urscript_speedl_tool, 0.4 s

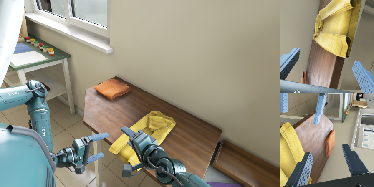R 11 446 376, -54 35 77, -42 -90 12, 56. L -91 570 421, 76 24 61, -15 97 -20, 99. Base. Camera 614, 7 56 83, 99 -12 0

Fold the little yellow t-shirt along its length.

speedl(in_tool([0.014, -0.011, 0.040, -0.45, -0.61, 0.53]), a=5) # right
rq_move(125) # right
speedl(in_tool([0.000, 0.000, 0.000, 0.00, 0.00, 0.00]), a=5) # left
rq_move(25) # left
set_base([0.000, 0.000, 0.000])
